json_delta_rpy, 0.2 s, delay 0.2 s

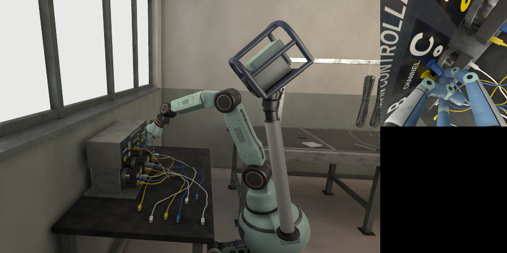R 577 -196 170, 56 1 -83, -83 0 -56, 17, tips 0 28 103, 9 5 146, -10 6 147. Base. Camera 253 1047 599, 5 -97 -24, -100 -6 3

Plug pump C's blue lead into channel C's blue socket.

{"arm": {"grip": 0.09, "index": {"index_x": -7.9, "index_y": -3.6, "index_z": -4.2}, "middle": {"middle_x": 6.6, "middle_y": -3.5, "middle_z": -5.3}}}
